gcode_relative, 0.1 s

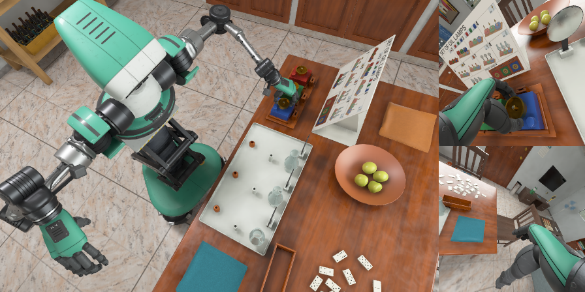R 396 -417 435, -1 0 -100, 94 -34 0, 96, tips 15 -12 123, 21 106 124, 4 106 125, -13 107 122, -28 104 102. L 451 442 94, -2 0 -100, -87 -49 2, 47, tips 15 -12 125, 24 -74 125, 6 -74 125, -10 -43 56, -22 -42 51. Base. Camera 755 -260 1092, -36 31 -88, 78 62 -10

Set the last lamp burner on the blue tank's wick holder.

T2 G91 G1 X-0.3 Y-0.5 Z-0.1 A0.0 B0.0 C-9.8 S32.7
